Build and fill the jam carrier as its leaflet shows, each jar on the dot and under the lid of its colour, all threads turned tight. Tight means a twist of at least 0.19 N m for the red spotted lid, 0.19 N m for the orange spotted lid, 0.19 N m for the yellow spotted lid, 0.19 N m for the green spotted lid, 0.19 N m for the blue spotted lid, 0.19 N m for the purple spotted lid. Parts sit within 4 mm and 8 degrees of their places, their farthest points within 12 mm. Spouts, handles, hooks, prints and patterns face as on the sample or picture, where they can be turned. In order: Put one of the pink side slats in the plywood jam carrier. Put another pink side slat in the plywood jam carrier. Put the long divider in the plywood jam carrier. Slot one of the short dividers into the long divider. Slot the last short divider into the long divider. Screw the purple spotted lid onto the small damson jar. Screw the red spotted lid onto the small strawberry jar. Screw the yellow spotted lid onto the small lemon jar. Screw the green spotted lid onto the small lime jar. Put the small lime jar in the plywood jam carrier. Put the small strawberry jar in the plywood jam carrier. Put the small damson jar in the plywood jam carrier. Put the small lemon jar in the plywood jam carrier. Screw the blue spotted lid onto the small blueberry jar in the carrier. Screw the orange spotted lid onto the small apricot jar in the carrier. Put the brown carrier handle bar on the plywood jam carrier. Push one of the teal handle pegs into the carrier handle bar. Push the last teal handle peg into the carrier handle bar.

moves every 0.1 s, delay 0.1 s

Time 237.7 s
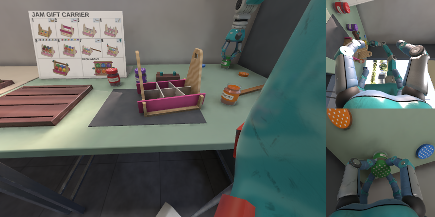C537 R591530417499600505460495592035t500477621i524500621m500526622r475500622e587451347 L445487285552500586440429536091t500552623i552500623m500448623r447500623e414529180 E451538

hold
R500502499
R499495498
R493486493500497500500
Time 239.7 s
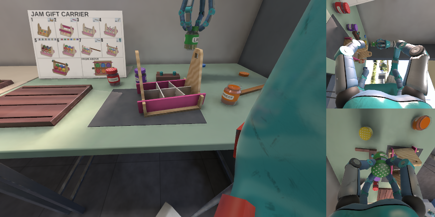C538 R522495359496600497449495414035t500477621i524500622m500525622r475500622e595439338 L445487285552500586440429536091t500552623i552500623m500448623r447500623e414528179 E451538

R454482461499449501500e460483515
R455483462499449500500e455484514
R455483462499449500500e451487513
R455483461499449501500e448487509
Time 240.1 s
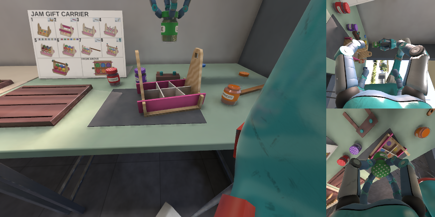C538 R502488342499600494524495403035t500477621i524500622m500525622r475500622e578432345 L445487285552500586440429536091t500552623i552500623m500448623r447500623e414528179 E451538

R454483460499449501500e445487505
R455484460499452501500e443489501
R455484461499455501500e442490496
R456484461500461501500
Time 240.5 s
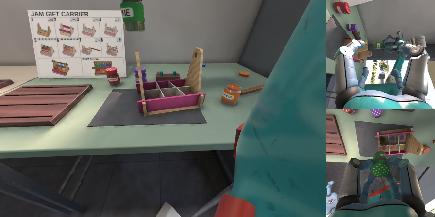C538 R482481324503600494584494446035t500477621i524500622m500525622r475500622e553427347 L445487285552500586440429536091t500552623i552500623m500448623r447500623e414528179 E451538

R456484460500467501500
R456484459500474500500
R457485459500481500500
R459488458500488501500
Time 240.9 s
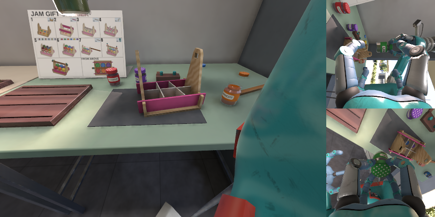C538 R463475307506600497599494490035t500477621i524500622m500525622r475500622e528423341 L445487285552500586440429536091t500552623i552500623m500448623r447500623e414528179 E451538

R464491459500494501500e458494471
R473494463e467494473
R480497468e475497478 Lt500496500i496500500m500504500r505500500
R487499477e484499485 Lt500488500i488500500m500512500r513500500
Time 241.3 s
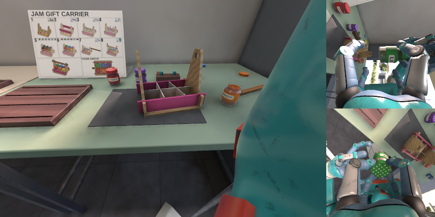C538 R449472290506600497600494498035t500477621i524500622m500525622r475500622e509421329 L445487285552500586440429536091t500552623i552500623m500448623r447500623e414528179 E451538

R493499486 Lm500512500r513500500
R497498494 Lt500492500i488500500m500512500r512500500
R500498498 Lt500491500i488500500m500512500r512500500
Lt500489500i488500500m500512500r499500500
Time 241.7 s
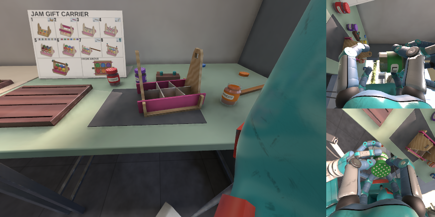C538 R445472285505600497600495498035t500477621i524500622m500525622r476500622e504421324 L445487285552500586440429536065t500540623i539500623m500461623r460500623e414528179 E451538

Lt500494499i492500498m500508498r509500498
Lt500483494i475500489m500525490r531500489
Lt500471486i462500476m500537477r547500474
Lt500467483i464500475m500535475r549500470
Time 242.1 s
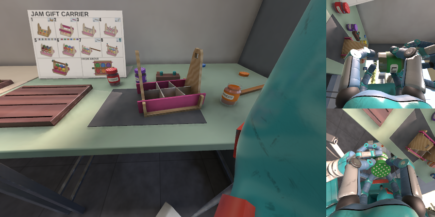C538 R445472285505600497600495498035t500477621i524500622m500525622r475500622e504421324 L445487285552500586440429536040t500535623i519500618m500481618r464500623e414528179 E451538

Lt500467483i477500485m500522486r548500470
Li479500487m500519488
R501498500500501500500 Lr548500469
R501498500500507500500
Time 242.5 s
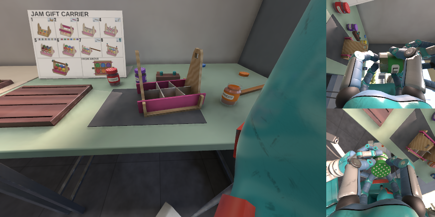C538 R445472285505600497600495498035t500477621i524500622m500525622r475500622e504421324 L446487285552500586440429537034t500534622i514500616m500487616r464500622e414528179 E451538

R501498500500516500500
R502498500500530499500 Li480501486m499519488
R502499500500541500500 Li480501486m498519488r548501469
R502499499501547500500 Li480501486m498519488r548501469
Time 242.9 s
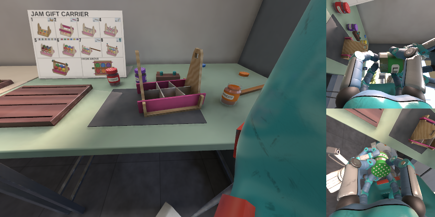C538 R445472285504600495594495465035t500477621i524500622m500525622r475500622e505419324 L446487285552501586440429537034t500534622i514500617m500487616r464500622e414528180 E451538

R502498499501550500500 Li480502486m498519488r548501469
R501498499500550500500e509484493 Li480502486m497519488r548501469
R501498499500549500500 Li480502486m497519488r548501469
R502498499500546500500 Lt500467483i480502486m497518488r548502469
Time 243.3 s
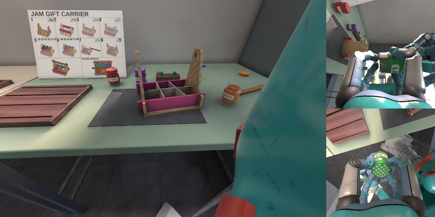C538 R445472285500600494546495411035t500477621i524500622m500525622r475500622e508414322 L445487285552501586440429537033t500534622i514500616m500487616r464500622e414528179 E451538

R502498499500541500500 Li480502486m497519487r548502469
R501498499500536500500 Li480503486m496519487r548502468
R501498499500532501500 Li480503487m496518488r548502469
R501498499501529501500 Lt500467482i481503487m496518488r548502469
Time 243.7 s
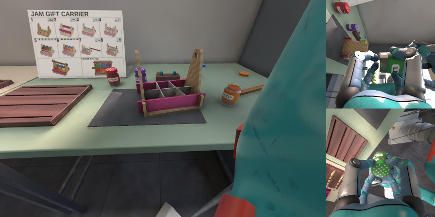C538 R446472284497600495488494401035t500477621i524500622m500525622r475500622e511408319 L445487285552500586440429537033t500534622i513500616m500487616r464500622e414528179 E451538

R501497499500526500500 Li481503487m496518488r548502469
R500498500500516500500 Li481503487m496518488r548502469
R500498500 Li481503487m496518488r548502468
R500498500500502501500 Li482503487m496517489r548502469
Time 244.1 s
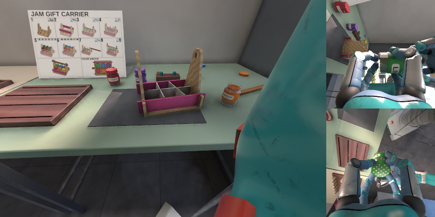C538 R446472284496600496460495408035t500477621i524500622m500525622r475500622e512405316 L445487285552500585440429537033t500534622i513500617m500487616r465500622e414528180 E451538

Li482503488m495517489r548503469
Li482504488m495517489r548503469
R501498500500502500500 Lt500466481i482504487m495517489r548503468
R501498500500506500500 Li482504488m495517489r549503468
R500498499500509501500 Li482504488m495517489r548503469
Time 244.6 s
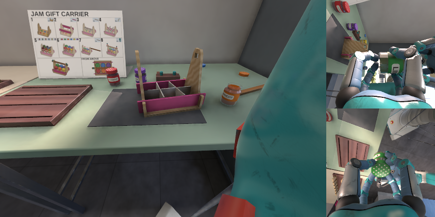C538 R446472284496600496459495409035t500477621i524500622m500525622r475500622e512405316 L445487285553501585440429537033t500534622i513500617m500487616r465500622e414528180 E451538

R500497499500507501500 Li483504488m495516489r548503469
Lt500467483i483504488m495516490r547503471
Li483504488m494516490r546503471
Li483504488m494516490r547503471
Lt500474488i487502492m496512493r539502481
